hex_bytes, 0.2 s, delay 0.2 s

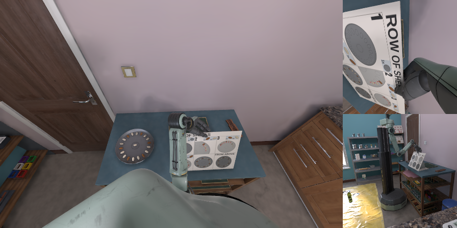R 193 651 395, 80 55 -23, -5 45 89, 0, tips 20 49 148, 27 64 151, 5 65 149, -16 59 146. Base. Camera 1737, 0 76 65, 100 0 0

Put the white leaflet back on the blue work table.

82F819823800800800FF7800800800800800800800800800800800800800800800
